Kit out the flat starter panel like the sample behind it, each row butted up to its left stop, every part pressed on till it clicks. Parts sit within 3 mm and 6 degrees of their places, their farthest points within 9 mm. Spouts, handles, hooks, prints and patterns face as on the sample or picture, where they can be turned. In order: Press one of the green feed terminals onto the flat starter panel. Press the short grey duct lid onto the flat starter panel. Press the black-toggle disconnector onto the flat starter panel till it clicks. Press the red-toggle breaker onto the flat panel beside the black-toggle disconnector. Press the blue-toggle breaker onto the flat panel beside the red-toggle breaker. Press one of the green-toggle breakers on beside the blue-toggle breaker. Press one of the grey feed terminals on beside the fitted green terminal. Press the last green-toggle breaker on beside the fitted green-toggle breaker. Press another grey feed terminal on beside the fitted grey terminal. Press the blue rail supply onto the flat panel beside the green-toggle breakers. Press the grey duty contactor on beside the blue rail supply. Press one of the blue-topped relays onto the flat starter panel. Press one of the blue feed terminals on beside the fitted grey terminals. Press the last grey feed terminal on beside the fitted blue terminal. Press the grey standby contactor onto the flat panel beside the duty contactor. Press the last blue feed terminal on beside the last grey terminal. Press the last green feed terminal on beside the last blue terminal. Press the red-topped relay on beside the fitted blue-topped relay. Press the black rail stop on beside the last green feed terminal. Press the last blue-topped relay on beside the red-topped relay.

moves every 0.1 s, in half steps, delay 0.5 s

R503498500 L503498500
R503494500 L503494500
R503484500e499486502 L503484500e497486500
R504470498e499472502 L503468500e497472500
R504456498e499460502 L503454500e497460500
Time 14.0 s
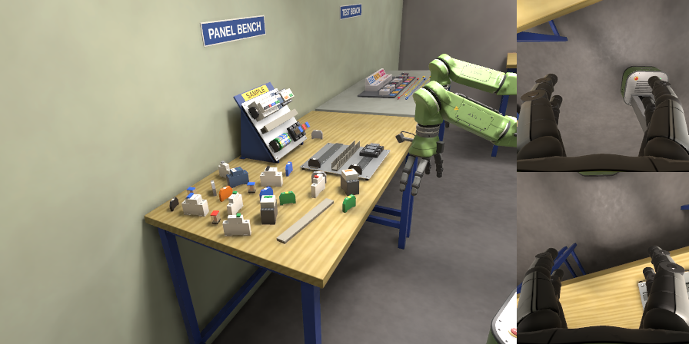C526 R677630580500600500421500438126t518426647i518574647m482574647r482426647e744583544 L616630473500600500579500562126t518574647i518426647m482426647r482574647e687595459

R504446498e497452500 L504444498e497452500
R503446500e496450502 L504446498e497452500
R503452500e499452502 L503452500e497454500
R504456501e499454502 L504454501e497458500
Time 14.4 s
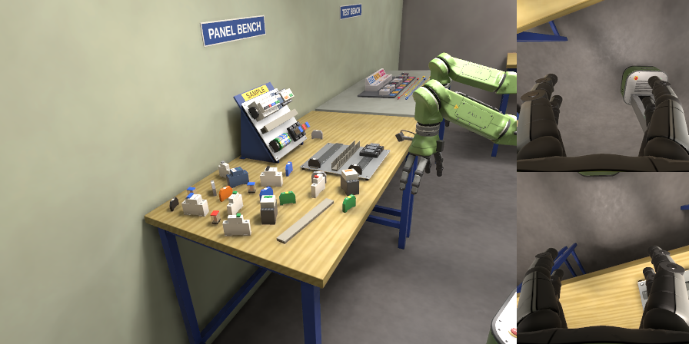C526 R677628580500600500421500438126t518426647i518574647m482574647r482426647e744582544 L616628473500600500579500562126t518574647i518426647m482426647r482574647e687594459

R504450501e499452502 L503450500e497454500
R503448500e499450502 L503448500e497454500
R504450498e499452502 L503450500e497454500
R504454498e499454502 L504452501e497456500
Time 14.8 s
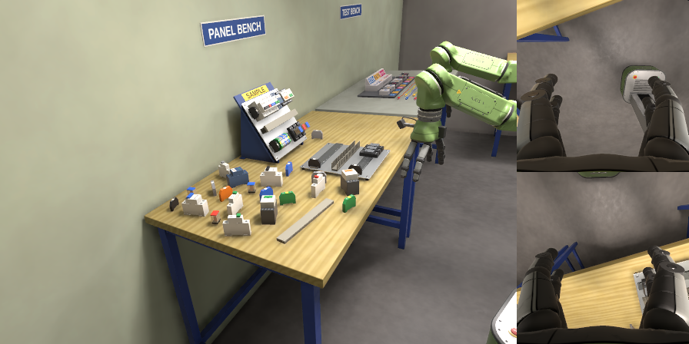C526 R677618580500600500421500438126t518426647i518574647m482574647r482426647e744572544 L616618473500600500579500562126t518574647i518426647m482426647r482574647e687584459

R506454499e499454502 L506454499e497456500
R503454500e499454502 L504452498e497456500
R503458500e499456502 L503458500e497458500
R503470500e499466502 L503468500e499468502
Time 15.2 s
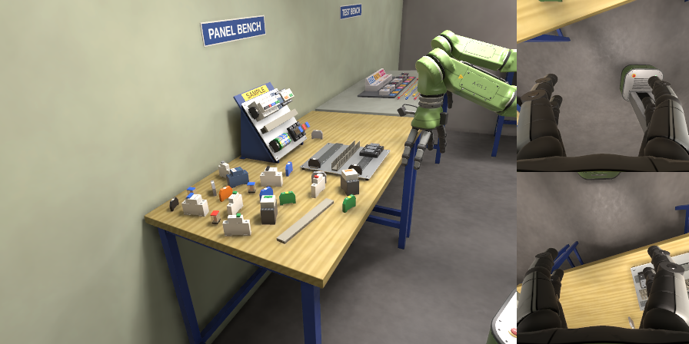C526 R677608580500600500421500438126t518426647i518574647m482574647r482426647e744563544 L616608473500600500579500562126t518574647i518426647m482426647r482574647e687575459

Re499482502 Le499484502
hold
hold
R503496500
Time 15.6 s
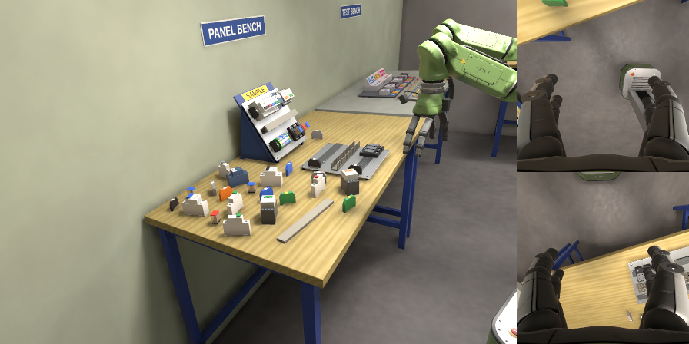C526 R677598580500600500421500438126t518426647i518574647m482574647r482426647e744553544 L616599473500600500579500562126t518574647i518426647m482426647r482574647e687565459

hold
hold
B503502501
B508507504
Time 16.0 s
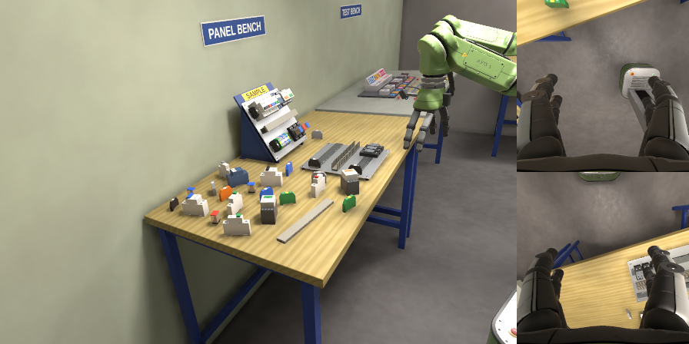C526 R677596580500600500421500438126t518426647i518574647m482574647r482426647e744549544 L616596473500600500579500562126t518574647i518426647m482426647r482574647e687561459

R503498500 B515514507
B522520511
B528526514
B534532517
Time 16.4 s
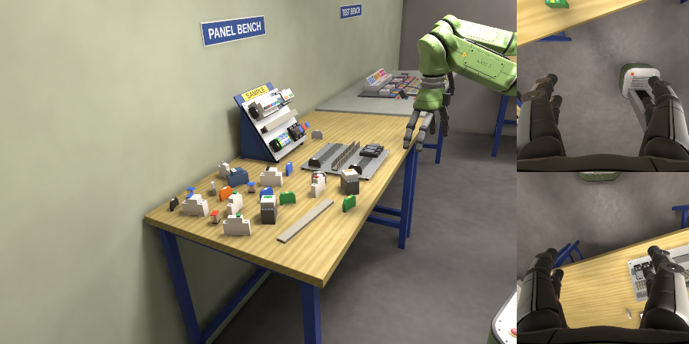C526 R677596580500600500421500438126t518426647i518574647m482574647r482426647e744549544 L616596473500600500579500562126t518574647i518426647m482426647r482574647e687561459

B539537519
B544541522
B547545524
B550548525
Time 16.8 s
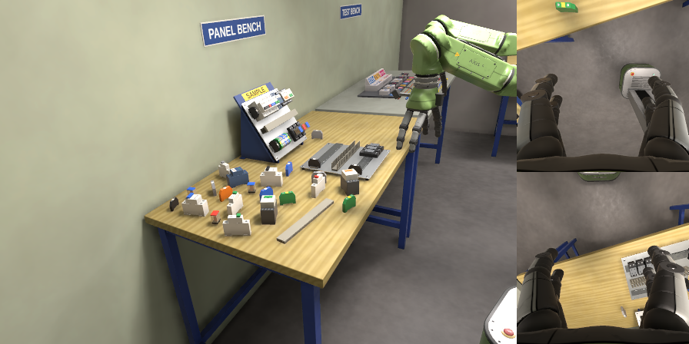C526 R667595580500600500423500436126t518426647i518574647m482574647r482426647e735548545 L608595471499600500577500563126t518574647i518426647m482426647r482574647e680561459

B553550526
L501498498 B554550527
B554551527
B553551526
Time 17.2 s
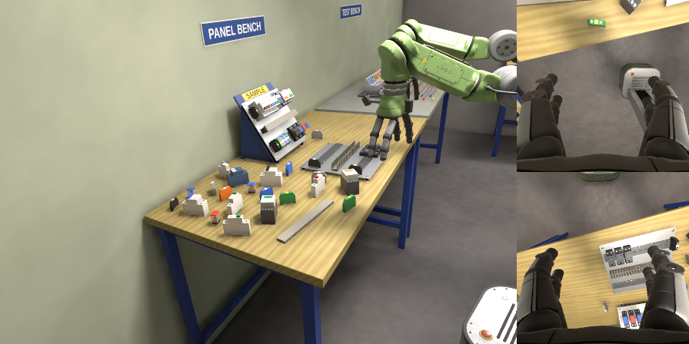C526 R637596576500600500427500432126t518426647i518574647m482574647r482426647e710548546 L584596465500600500573500568126t518574647i518426647m482426647r482574647e659561457

B552549526
B550546525
B547544524
B542540521
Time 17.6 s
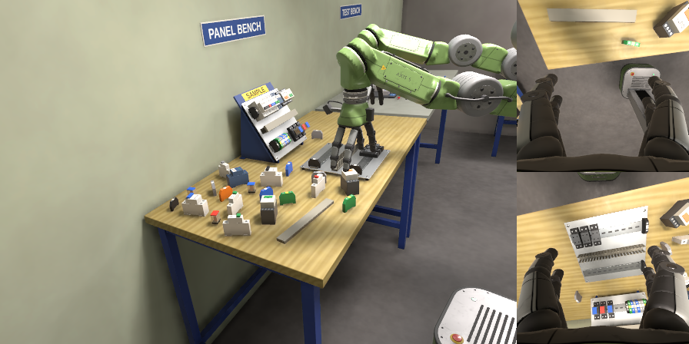C526 R599596570500600500432500427126t518426647i518574647m482574647r482426647e676548545 L555596454500600500568500573126t518574647i518426647m482426647r482574647e631561452

B537535519
B532530516
B527525513
R509496502 B520519509
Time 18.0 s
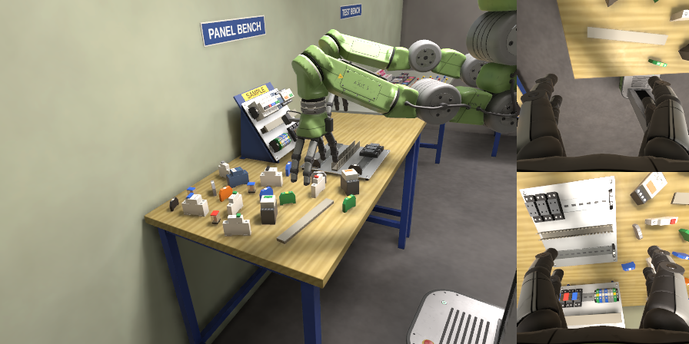C526 R563596560500600500437500422126t518426647i518574647m482574647r482426647e641548541 L528596442500600500563500578126t518574647i518426647m482426647r482574647e604561446

B513512506
B506505503
hold
hold
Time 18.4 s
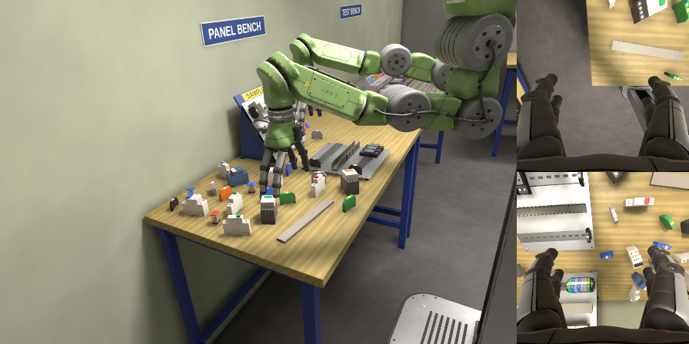C526 R538596552501600500442500419126t518426647i518574647m482574647r482426647e616549536 L509596432500600500558500581126t518574647i518426647m482426647r482574647e584561439

hold
hold
hold
hold
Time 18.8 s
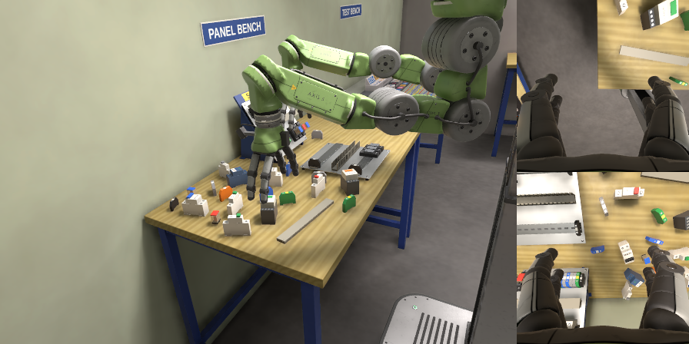C526 R531596549501600500443500418126t518426647i518574647m482574647r482426647e606549534 L503597429501600500557499582126t518574647i518426647m482426647r482574647e577561437

hold
hold
hold
R508498496t500504500i500496500m500496500r500504500 L504498501500502500500
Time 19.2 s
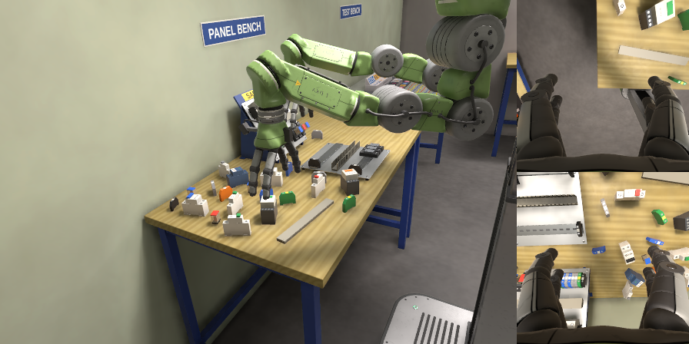C526 R532595550500600500443500418126t518426647i518574647m482574647r482426647e606548535 L505595430499600500557500582126t518574647i518426647m482426647r482574647e576560437

R508498489500502500500t500510500i500490500m500490500r500510500 L503502500500506500500
R516498469500504500500t500512500i500489500m500489500r500511500 L505506496500516500500
R527498448500506500500t500510500i500489500m500489500r500511500 L513512492500528500500
R545502418500510500500t500507500i500489500m500489500r500511500 L523522490500546500500
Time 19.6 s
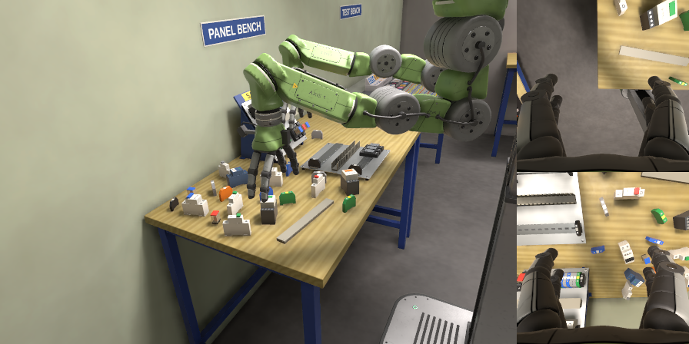C526 R531596549500600500443500418126t518426647i518574647m482574647r482426647e606548534 L504596429500600500557500582126t518574647i518426647m482426647r482574647e576561437

R557506395500514500500t500505500i500489500m500489500r500511500 L528534486500562500500
R565528378500516500500t500505500i500496500m500496500r500504500 L532548484500576500500
R567554372500516500500t500506500i500496500m500496500r500504500 L532558484500584500500
R567584370498516499500t500501500i500493500m500493500r500507500 L532564484500588500500
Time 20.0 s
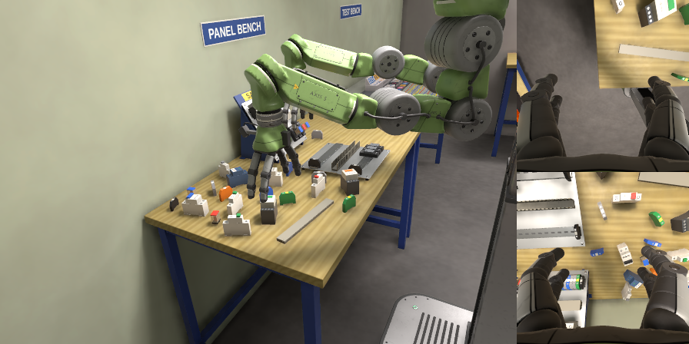C526 R533596545500600500441500419109t518438647i518563647m482563647r482437647e607549533 L504597429500600500563500577126t518574647i518426647m482426647r482574647e576561437

R564604373498516499500t500516500i500469497m500469497r500531497e531552473 L531562483500588500500e531552499
R560616382498516499500t500501500i500500499m500500499r500500499e531524476 L529560485500582500500e531540499
R556614394499514502500t500500499i500508500m500508500r500492500 L527554488500572500500e530530500
R547608418499510502500e529538485 L522542491500556500500e522524501
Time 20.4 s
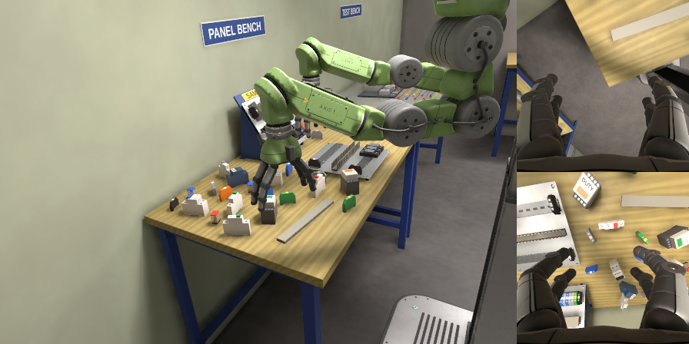C526 R544599523499600501434500425091t518445647i518553647m482553647r482447647e617556524 L509605426500600500591500541126t518574647i518426647m482426647r482574647e580569436

R535596444497508500500e514518488 L518528493499540502500e514516501
R517564471 L508514496499524502500e509506502
R508540489 L507510498e504502501
R502514497 L503502500500504500500e500498500
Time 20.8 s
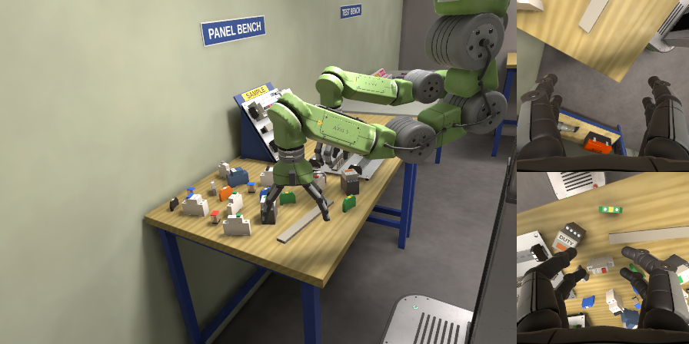C526 R556621498501600501426501433071t518453647i518540647m482540647r482460647e629568514 L515618422500600500599500483126t518574647i518426647m482426647r482574647e586580436

hold
hold
hold
R502500501
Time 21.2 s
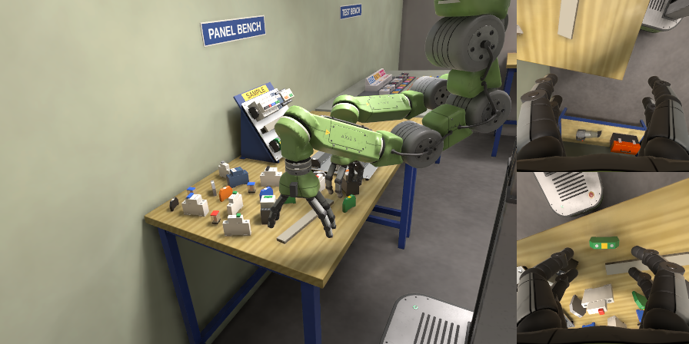C526 R561638488501600500423501437083t518450646i518550647m482550647r482450647e635573511 L517624421500600500591500459126t518574647i518426647m482426647r482574647e590583436

hold
L506496502
hold
hold
hold
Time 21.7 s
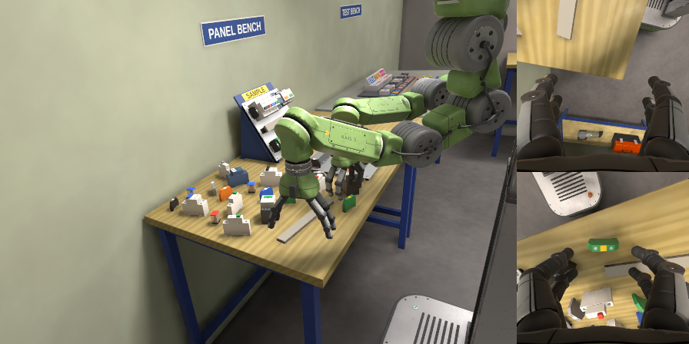C526 R561639487500600500423500437083t518450646i518550647m482550647r482450647e635574511 L517624421500600500591500458126t518574647i518426647m482426647r482574647e590583436

R503532500502502501500t500505501i500498500m500498500r500502500 Lt500497500i500503500m500503500r500497500
R502562501t500510501i500492500m500492500r500508500 Lt500492500i500509500m500509500r500491500
R502558501t500513500i500489500m500489500r500511500 Lt500488500i500512500m500512500r500488500
R500530500t500508500i500489500m500489500r500511500 Lt500490500i500511500m500511500r500489500
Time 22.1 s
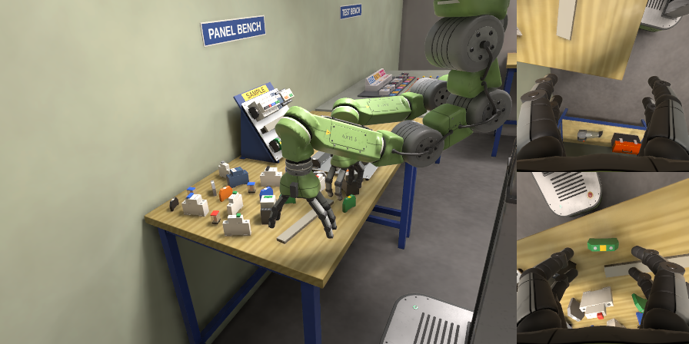C526 R561639487500600500423500436083t518450646i518550647m482550647r482450647e635574511 L518624421500600500591500458126t518574647i518426647m482426647r482574647e591583436

Rt500506500i500488500m500488500r500512500 Lt500492500i500511500m500511500r500489500
R504502501t500509500i500488500m500488500r500512500 Lt500494500i500511500m500511500r500489500
Rt500512500i500488500m500488500r500512500 Lt500495500i500511500m500511500r500489500
Rt500502499i500498499m500499499r500501499 Lt500494500i500511500m500511500r500489500
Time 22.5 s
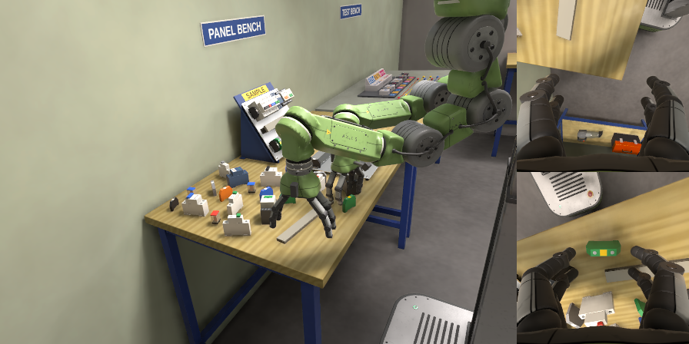C526 R561645487500600501422501437076t518455647i518547647m482547647r482453647e635577510 L518624421500600500591501458124t518570647i518430647m482430647r482570647e591583436

Rt500518494i500471491m500477492r500523492 Lt500493500i500511500m500511500r500489500
R502498501t500534485i500449474m500457477r500543477 Lt500492500i500511500m500511500r500489500
R502484501t500546476i500438459m500448464r500552464 Lt500491500i500505500m500505500r500495500
R505466504500502500500i500439460m500468477r500532477 Lt500491500i500504500m500504500r500496500
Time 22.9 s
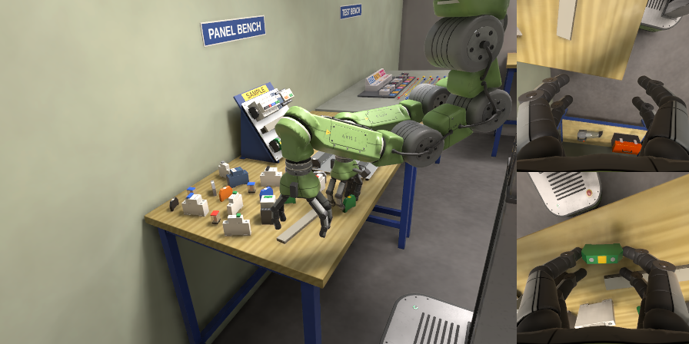C526 R561649487500600500422500437053t518465647i518534647m482533647r482467647e634579510 L518624421500600500591500458097t518558647i518445647m482445647r482555647e591583436

R510434513500508500500t500548475i500436457m500468478r500532478 L504498505t500491500
R515408529500518500500 L506498512500502500500t500492499i500518497m500518497r500482497
R528406556500534500500m500468477r500532477e529490522 L506498532500504500500t500499500i500501500m500501500r500499500e507490508
R540424583500550500500e539512532 L506500555500508500500t500499500
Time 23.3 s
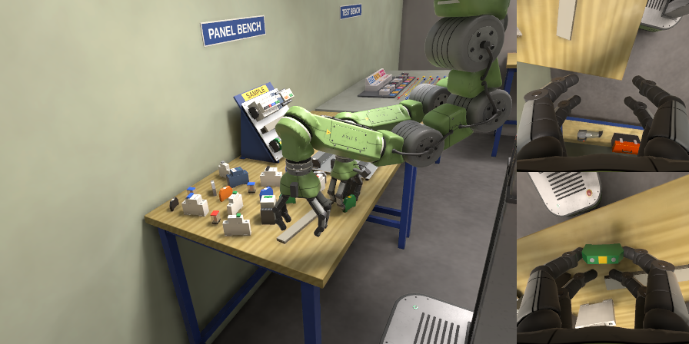C526 R561649487500600500422500437049t518468646i518533646m482508639r482492639e634579510 L518624421500600500591500458075t518549647i518458647m482458647r482542647e591583436

R552456607500566500500 L507508586500514500500
R557482624501576498500 L509518610500518500500
R561496632500582497500 L510532628500522500500
R561500632501584498500 L514548634500522500500
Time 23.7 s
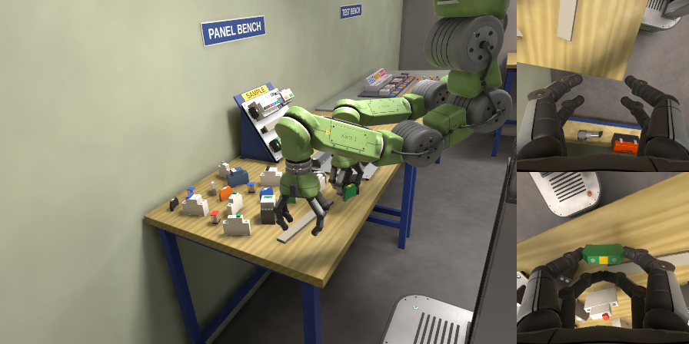C526 R562637490500600500419500442048t518469646i518533646m482505639r482495638e637575512 L518624422500600500590500457056t518538647i518466646m482466646r482534646e591583436

R560504629501582498500 L521560631500522500500
R556510618501574498500 L526562618502520501500
R547522596501560498500 L529554590502516501500
R535530572501546498500 L528542562503512500500t500501500
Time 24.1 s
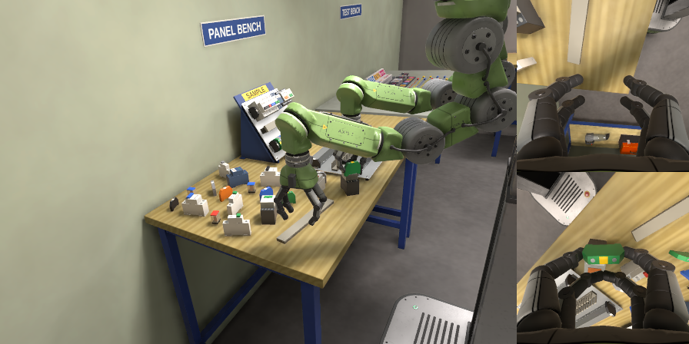C526 R571627510499600500402499481048t518469646i518533646m482505639r482495639e648578519 L519626438500600500586500450058t518537647i518463647m482463647r482537647e594583440

R522526544503528500500 L523526533
R511516521503514500500e502518501 L514514511e506502499
L507504500502500501500
hold
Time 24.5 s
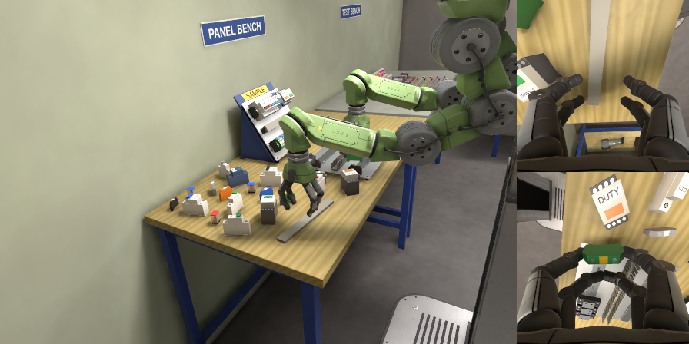C526 R583628536499600499407499535048t518469646i518533646m482505639r482495639e658581523 L523637464500600499578499437058t518537647i518463647m482463647r482537647e596587445

hold
hold
hold
hold
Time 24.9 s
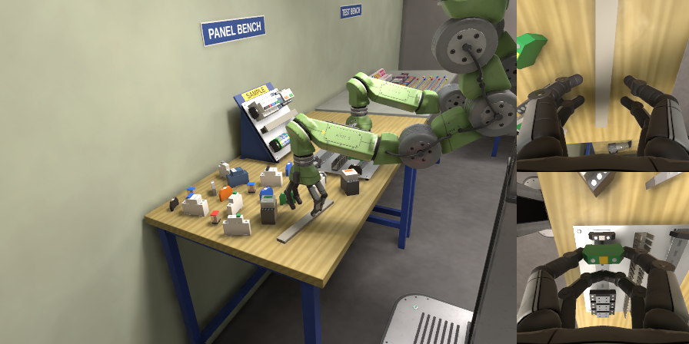C526 R588633546499600500417500556048t518469646i518533646m482505639r482495639e661585524 L527643473500600500574499433059t518538647i518463647m482463647r482537647e599589446

hold
R504498501 L501500498
hold
hold
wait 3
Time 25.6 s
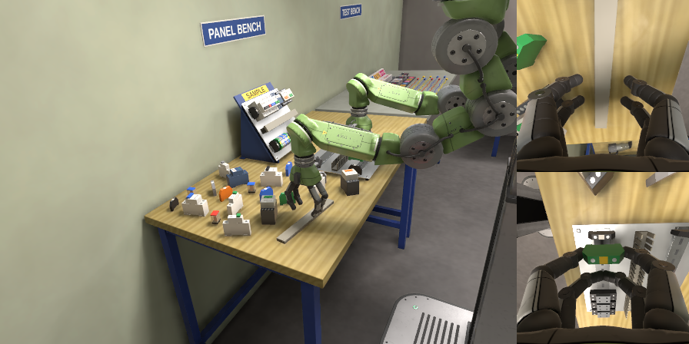C526 R588633546500600500417500556048t518469646i518533646m482505639r482495639e660586524 L527644473500600500574500433059t518538647i518463647m482463647r482537647e599589446

hold
R502518497500502500500e503500500 Le500490500
R504538495
R505550496
R504548498
R501536498
R498524496
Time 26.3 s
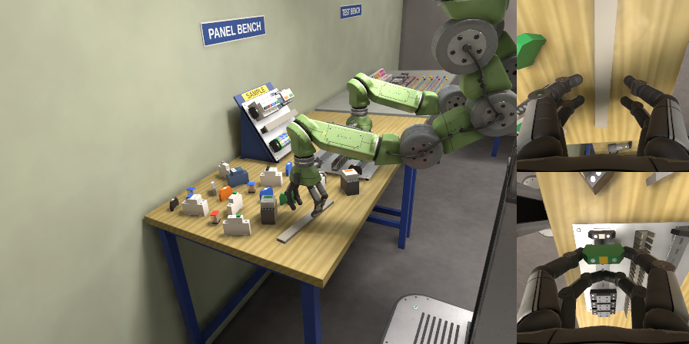C526 R588633546500600500417499556048t518469646i518533646m482505639r482495639e661586524 L527644473500600500574500433059t518538647i518463647m482463647r482537647e599590446

R501518496
R502518497
R503522500
R503528500
